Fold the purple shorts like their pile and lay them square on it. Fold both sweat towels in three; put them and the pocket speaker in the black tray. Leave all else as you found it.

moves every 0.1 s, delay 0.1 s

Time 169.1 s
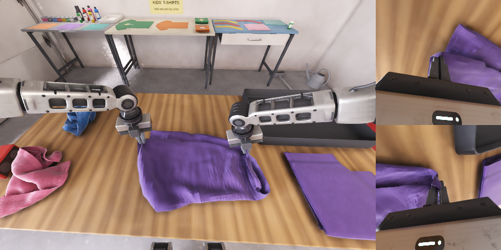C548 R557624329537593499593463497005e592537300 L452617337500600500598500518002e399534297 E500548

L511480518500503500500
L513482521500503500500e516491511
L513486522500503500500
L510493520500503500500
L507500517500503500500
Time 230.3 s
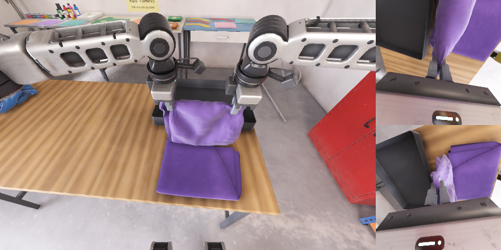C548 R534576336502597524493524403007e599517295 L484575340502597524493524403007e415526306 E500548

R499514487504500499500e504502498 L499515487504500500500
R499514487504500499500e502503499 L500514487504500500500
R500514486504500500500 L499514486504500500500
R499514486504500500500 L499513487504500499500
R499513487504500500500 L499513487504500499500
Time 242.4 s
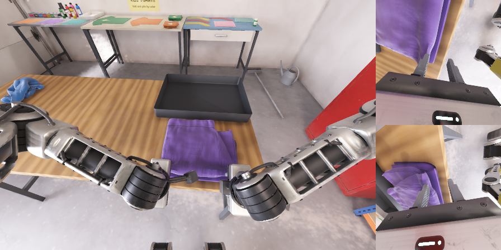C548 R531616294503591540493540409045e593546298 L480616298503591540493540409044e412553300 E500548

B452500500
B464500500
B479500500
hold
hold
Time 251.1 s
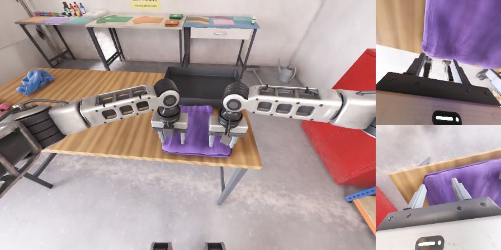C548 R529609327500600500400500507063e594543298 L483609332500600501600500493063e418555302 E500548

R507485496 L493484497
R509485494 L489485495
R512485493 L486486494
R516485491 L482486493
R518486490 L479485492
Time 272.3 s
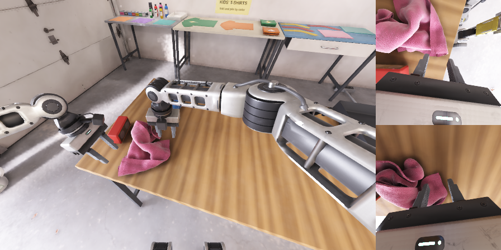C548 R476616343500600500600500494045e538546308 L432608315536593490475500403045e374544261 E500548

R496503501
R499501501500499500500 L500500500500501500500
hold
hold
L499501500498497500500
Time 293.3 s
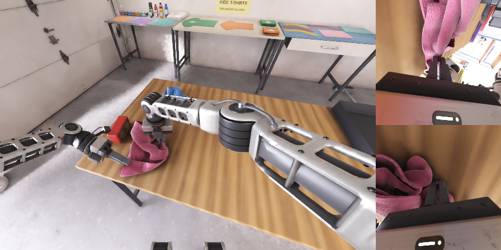C548 R469628344499600500600501505007e525553301 L443621315581553477551415485006e380558266 E500548

R505492498501506500500 L500493501502500500500
R505490498501506500500 L500492500502500500500
R506489498501507500500 L500491500502500500500
R507488499501508500500 L501491501
R507488498501508500500 L501490501502500500500
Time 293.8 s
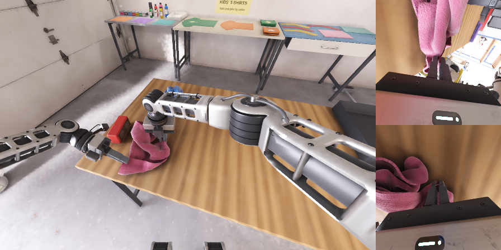C548 R472624342499600502600501495006e532551305 L443617315581554478551416483006e379556265 E500548

R507487497501508500500 L501489501
R508486497501508500500 L500489501502500500500
R509486497501509501500 L501488501503501500500
R509486497501510501500 L501488501503501500500
R509485497501510500500 L502487500502500499500
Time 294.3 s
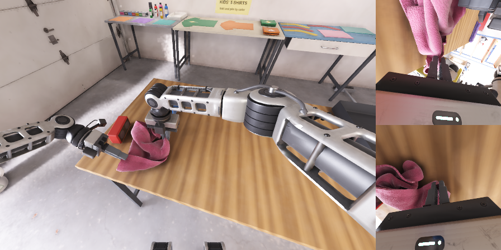C548 R476617341499600504598502479006e540548308 L443612315581555480551417479006e377553263 E500548

R509484496501510500500 L501487501502500499500
R509483495501511500500 L501486501503500500500
R510483495501511500500e516489503 L502485501503500500500
R510483495502511500500e515488503 L502485501503501500500
R510483495502512500500 L502484502503501500500
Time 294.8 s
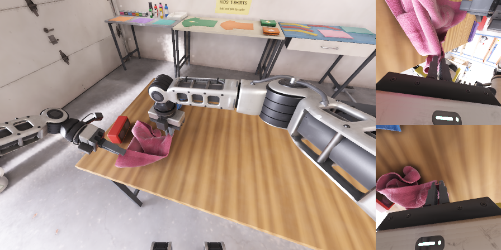C548 R481608339499600506592503461006e548544310 L444604316581555482551417475006e375550262 E500548

R510482494501512501500 L502484502503500500500
R510481493502512502500 L502484501504501500500
R510481493502512502500 L502484501506502500500
R510482493503513502500 L502483501506502500500
R510482493503513503500 L503483501506502501495
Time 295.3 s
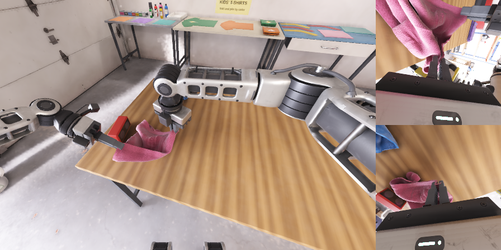C548 R486599336499599511581507442006e556540311 L445596316581557485550420468006e374547260 E500548

R511482493503513503500 L503483501506503501500
R511482493502513503500 L504483501506503500500
R510481493502512503500 L504483502506502500500
R510481493503512502500 L504483502507502501500
R511482493503513502500 L504483501507503501500
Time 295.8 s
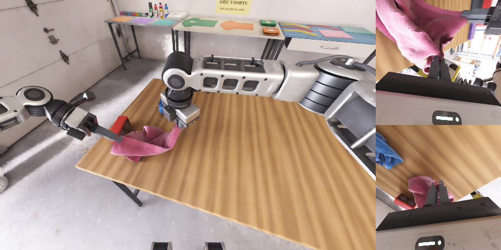C548 R492589332497599516564515425006e565536310 L447587317580559488550424458004e373544259 E500548

R511482493503513502500 L504484501506503500500
R510482493502512503500e513489498 L505484501506502500500
R510483493502511503500 L505483501506502500500
R510484492503511502500 L505483501506502500500
R510484493503511502500 L505484502506502501500
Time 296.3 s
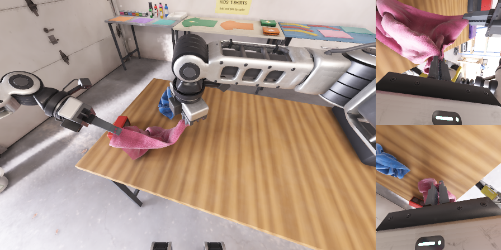C548 R497579328496597522545522413006e571531309 L449578318579561492549431447004e372542258 E500548

R510484493502511502500 L505485502506502501500
R510484494502511502500 L505485501505502500500e500495502
R509485494502510502500 L505486501505502500500e500495502
R508486493502510502495 L505486501505502500500e500496502
R509487493502510502500 L505487501505502500500e500496502
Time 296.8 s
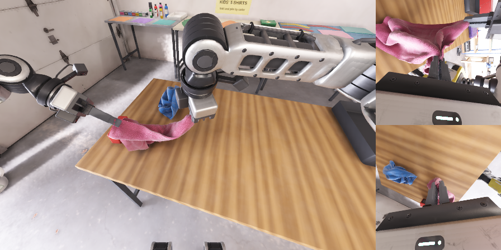C548 R503571324497596528526527407006e576527308 L452570318578563495548437439004e372540259 E500548

R508488494502509502500 L505487501504502500500
R508488494502508502500 L505488501504502501500
R507489495502508502500 L504489501504502501500
R507490495502507501500e503492498 L504490501504501500500
R506490495501507501500e505486497 L503490501504501500500
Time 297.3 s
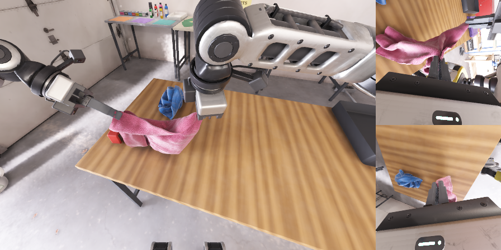C548 R507564321498595532510532406004e579524307 L454563319577564498546442433003e372538261 E500548

R505491495501507501500e504485497 L503490501503501500500
R505492496501506501500e505488497 L503492500503501500500
R504496498501503501500e503492497 L502496500
Re501499499 L501498500
hold
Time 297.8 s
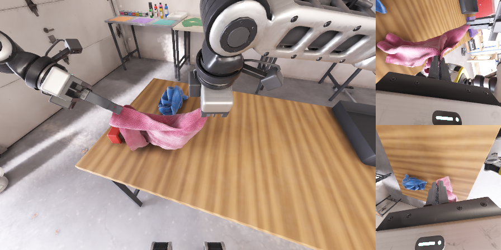C548 R510560319500594534500534406004e581518305 L456559319577564500545446429003e373537262 E500548

R499500500
hold
hold
hold
hold
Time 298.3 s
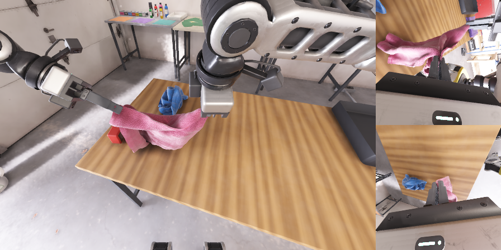C548 R510560319500594534500534406004e581519305 L456559319577564500545446429003e373537262 E500548

hold
hold
hold
hold
hold
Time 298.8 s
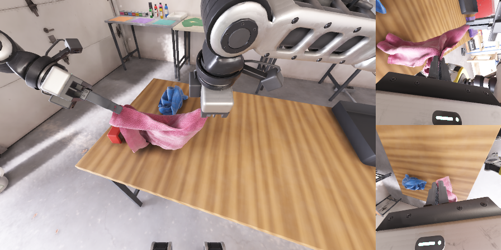C548 R510560319500594534500534406004e581519305 L456559319577564500545446429003e373537262 E500548

R501495501501501500500 L503500501502501499500
R501490503502501500500 L506499502503502498500
R502486504503501500500e502488497 L508498503504502498500
R502486504503500500500e503485496 L509498504505502497500
R502485504503500500500e504481494 L511498504505502496500
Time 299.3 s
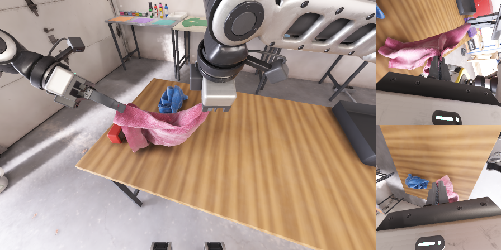C548 R510555320500593537499537407004e581516305 L458558320578562501542448426003e373538263 E500548

R502483505504500500500e503484495 L511498504505503496500
R502481505504500500500e502488496 L512498504506503496500
R503480505504500500500e502489496 L513497504506503496500
R503479506505501500500 L513497504506503496500
R503479506505501500500 L514497505507503495500
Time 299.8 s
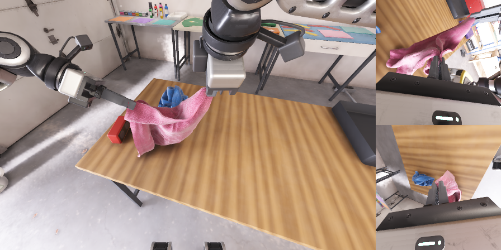C548 R511546323500590543500543410004e582508302 L465557322583556503535453419003e375540266 E500548

R503478506505500500500 L514497505507503495500
R503477507505500500500e503483492 L515497505507503495500
R503475507506500500500e504478489 L516497505508503495500
R503475507506500500500e503481490 L516497505508504495500
R503475506506500500500e502487492 L516497506508504495500
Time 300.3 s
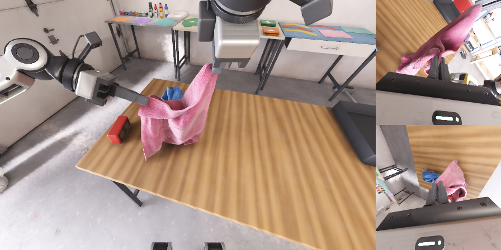C548 R513534326500586551500551414004e584501299 L473556325588548505526461411003e377544270 E500548

R503475507506500500500e502490494 L516497506508504494500
R504474507506500500500e501491494 L516496505508503494500
R504474507506500500500e501491494 L516496505508503495500
R503474507505501500500e500490494 L516497505508504495500
R503475507505500500500e500490494 L515497506508504495500
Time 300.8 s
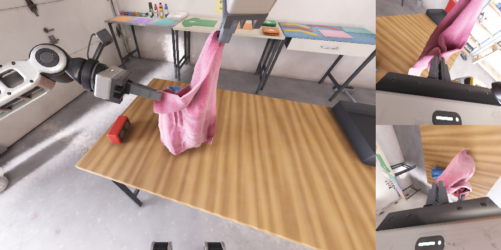C548 R515520330500580559500559420004e584495295 L481554328592539505516472405003e381548275 E500548

R503476507506500500500e501487491 L515497505508503495500
R503476506506500500500e502484488 L515497505507503495500
R503476506505500500500e501486489 L515497504507503495500
R503477506505500500500e500491493 L514497504507503495500
R503479506505500500500e500494495 L513497504507503495500
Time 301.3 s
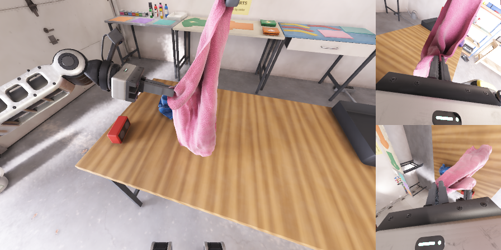C548 R516507333501575566500566425004e585488291 L490552331596529503508484402003e386553279 E500548

R502480505505500500500e499494495 L512497504506503496500
R502481505505500500500 L512498504506503496500
R502481505505500500500 L511498503505503496500
R502483504504500501500 L510499503505502497500
R502484504504500501500 L509500503505502498500
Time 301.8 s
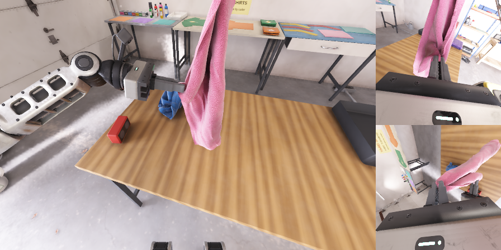C548 R517497336501570572500572430004e584485288 L496550333598521501502494400003e392558283 E500548

R503484503 L508501502504502498500
R502485503503501500500 L506502502503502499500
L503504501
R501494500
R501495500502500501500
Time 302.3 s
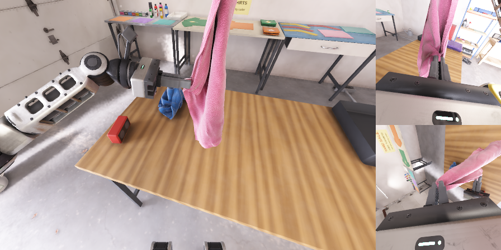C548 R518492337501568574500574432004e583483287 L500548334599516500500500400003e396561286 E500548

hold
hold
L499504499
L499502499500500503527
hold
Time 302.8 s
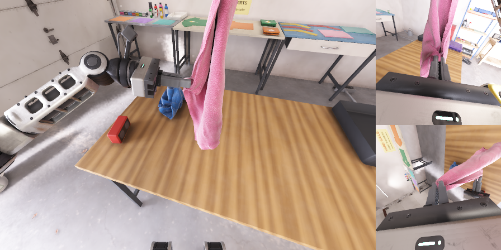C548 R518492337501567574500574433004e584483287 L500548334599516500500500400006e396561286 E500548

L499500499500500501500
hold
L499500500500500500530
hold
L500500500
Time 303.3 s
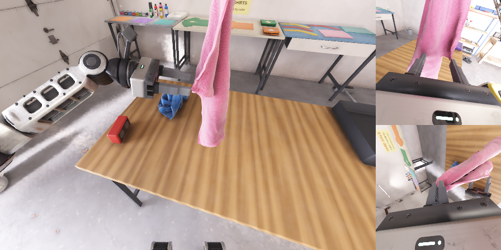C548 R518491337500567575499575433004e584483287 L499549334598517500500500400060e396560286 E500548

hold
hold
hold
hold
hold
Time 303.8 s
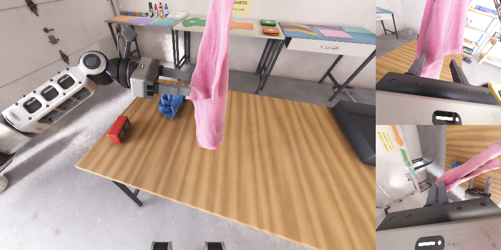C548 R518491337500567575499575433004e584483287 L499549334598518500500500400060e396560286 E500548

hold
hold
hold
hold
hold
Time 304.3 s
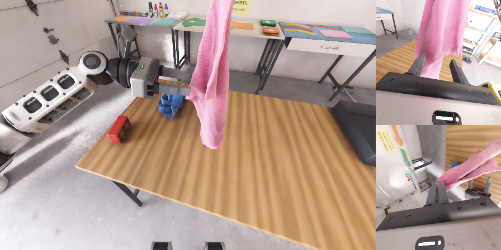C548 R518491337500567575499575433004e584483287 L499549334598518500500500400060e396560286 E500548

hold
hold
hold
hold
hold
